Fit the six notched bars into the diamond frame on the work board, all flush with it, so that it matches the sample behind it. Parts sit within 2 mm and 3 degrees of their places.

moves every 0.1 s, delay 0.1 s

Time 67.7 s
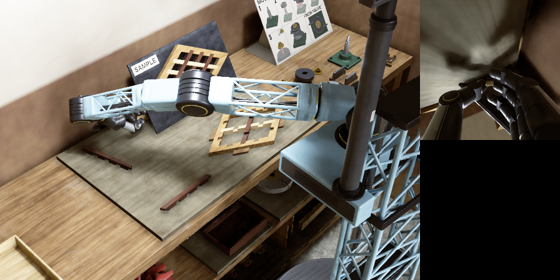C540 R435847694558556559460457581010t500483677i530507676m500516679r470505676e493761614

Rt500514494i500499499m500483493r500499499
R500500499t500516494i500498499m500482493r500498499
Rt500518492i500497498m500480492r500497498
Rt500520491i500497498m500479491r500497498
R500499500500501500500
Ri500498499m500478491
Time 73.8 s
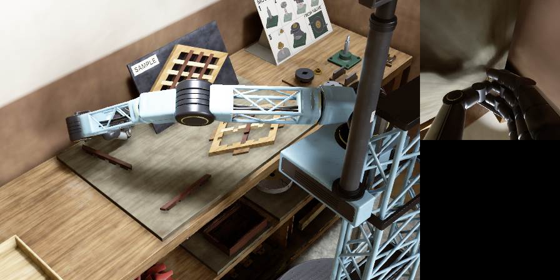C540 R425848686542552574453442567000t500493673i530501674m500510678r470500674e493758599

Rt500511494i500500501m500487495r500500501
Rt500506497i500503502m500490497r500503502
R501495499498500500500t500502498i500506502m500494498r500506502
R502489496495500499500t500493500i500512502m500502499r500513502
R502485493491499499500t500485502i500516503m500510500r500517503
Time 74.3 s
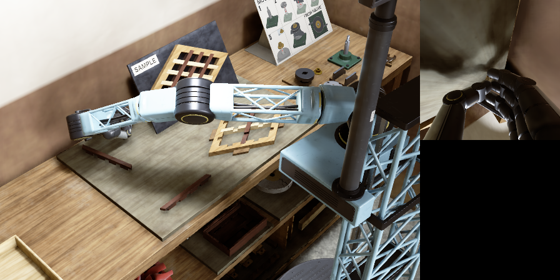C540 R425846686542553573453443568000t500492674i530504676m500510679r470502676e493757599

R503486492489499498500t500484502i500515502m500511500r500517502
R505487492487499498500t500488502m500510501
R506488491487499497500t500494501m500505500
R507488491487499497500m500502500
R507490490487500496500
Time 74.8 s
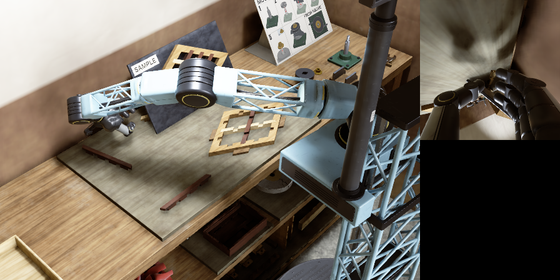C540 R427840682543565563449460576022t500476676i530520678m500522678r470520678e494743601

R507491490488500495500m500499500
R507491491488499495500t500501500
R507491490488499494500
R507491490488499494500
R508491491490500494500
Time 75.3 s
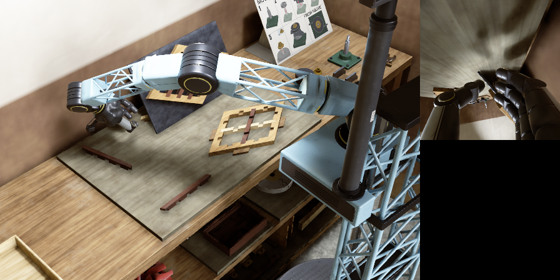C540 R431835676548573549445482581021t500477676i530520678m500521678r470521678e496735606

R508491489492500495500
R506494492495500497500
R503497496
hold
hold
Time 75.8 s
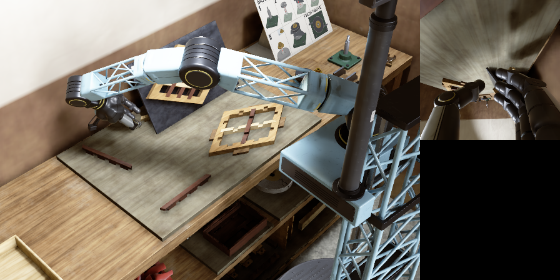C540 R434832672552575542444493582020t500477676i530520678m500521678r470521678e497731609

hold
hold
R500500501
hold
R501500501
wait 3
Rt500495503i500509503m500505502r500509503
Rt500480506i500537506m500525506r500537506
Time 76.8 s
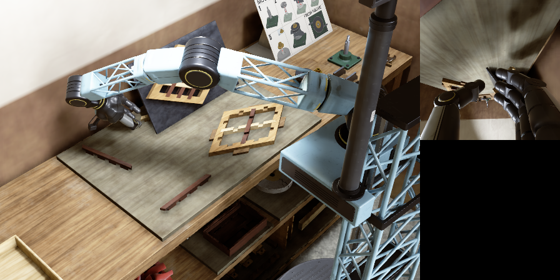C540 R434833672552575542444493582020t500477676i530520678m500521678r470521678e497732609

Rt500454507i500570499m500546505r500572498
Rt500439499i500582485m500554499r500581485
Rt500447495i500562480m500548494r500561480
Rt500467493
Rt500484495i500516489r500516489
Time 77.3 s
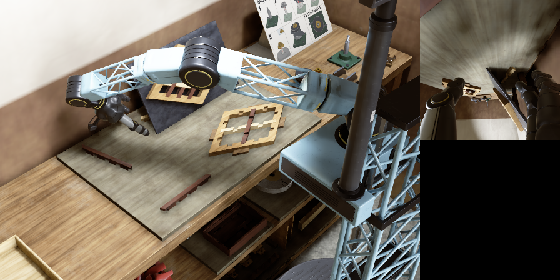C540 R434833672552575542444493582114t500431683i530595676m500569683r470595676e497732609

Rt500493497i500513490r500513490
Rt500497498m500501499
R500500499t500502499m500497500
R499500498t500507500m500493500
R497501495t500510500m500490500
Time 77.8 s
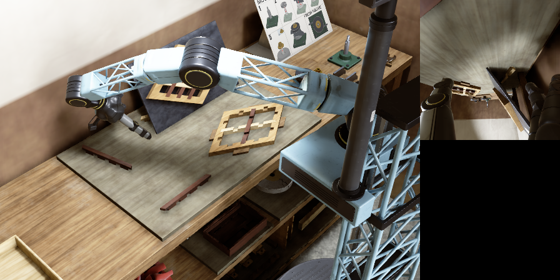C540 R434833672552575542444493582152t500409676i530624658m500589678r470624658e497732609

R497502493500501500500t500511499m500489499
R496502491499502501500t500509499m500490499
R495502490498503502500t500507499m500490499
R494502489497505503500t500506500m500490500
R494504488496507504500t500506500m500489500
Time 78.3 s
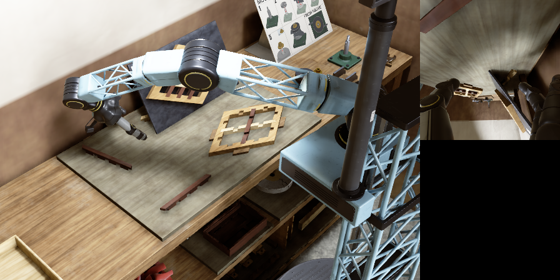C540 R432833668552576540446493584127t500423676i530624657m500573678r470624657e497733609

R493504487496508505500t500507500m500489501
R493503486496508506500t500508499m500488500
R493503485495509506500t500508499m500488500
R493504486495509506500t500508500m500488500
R493504487496509506500t500508500m500489497
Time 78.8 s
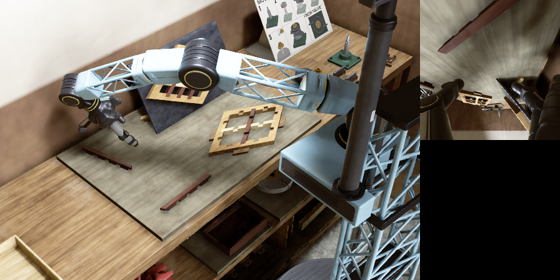C540 R428835661550582527458495591100t500433676i530624657m500556678r470624657e497734611

R493504486496509507500t500509500m500489492
R493503486496509507500t500510500m500489487
R493504488496509507500t500510500m500489485
R491505488496509507500t500509500m500490489
R491507490496509507500t500510496m500490495
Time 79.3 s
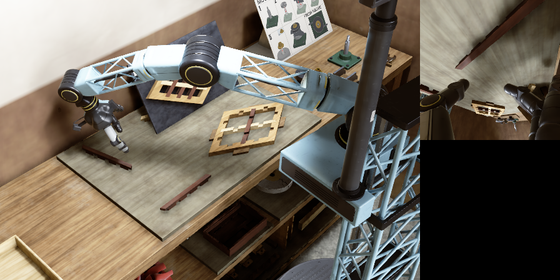C540 R424838654543589514474497597070t500444676i530624657m500537666r470624657e497733614

R491508497497509507500t500511490m500490498
R493508507497509507500t500512486m500489500
R496507514497509508500t500511485m500495500
R499505517498509508500t500510490m500495500
R501503517498509508500t500508495
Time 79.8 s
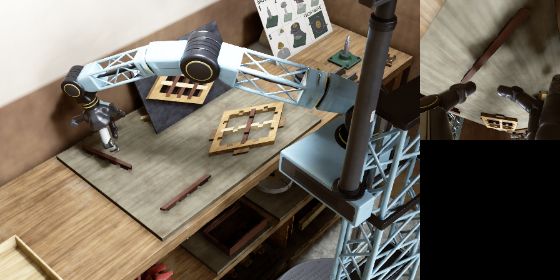C540 R420842654534594503490501599038t500462663i530624657m500523660r470624657e498732619

R501503517498509507500t500506499
R502503519498509508500t500506500
R502502518499509508500t500505501
R503502518499508508500t500506500
R502502517499508508500t500505500
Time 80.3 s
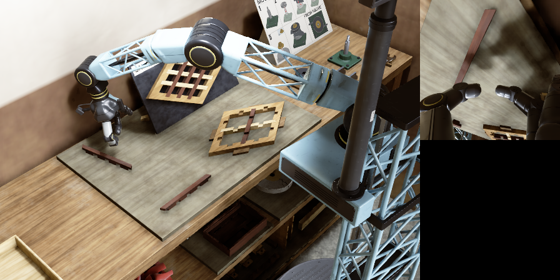C540 R420844663521598495506503600026t500472658i530624657m500521660r470624657e502725626

R503503519499509507500t500501500m500499500
R502503519500508507500t500501499i500498501m500495498r500497502
R502504519500506506500t500501500i500500499m500501500r500501500
R501504518500504504500i500501499
R502505516t500502500i500505496m500502501
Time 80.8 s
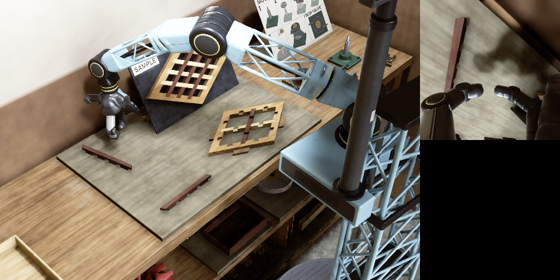C540 R420845672508599492519506598019t500475657i530621660m500518659r470622659e505720632

R501506514500501501500
R501506510i500503497
R501506507
R500505504
R500505502
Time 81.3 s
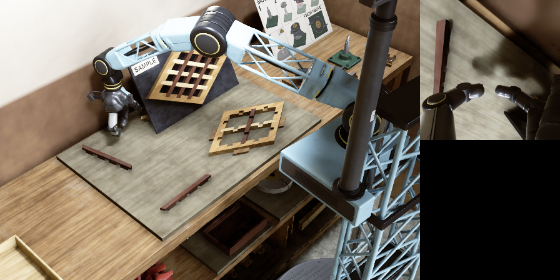C540 R421848678506599492521507598020t500477658i530625657m500520660r470624657e506722636

hold
hold
hold
R504504503
R507509507
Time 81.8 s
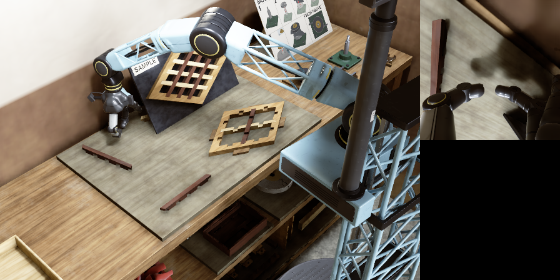C540 R421850679506599492521507598020t500477658i530625657m500520660r470624657e505723637

R510511510
R511510510
R510507507
R508505503
R505502496
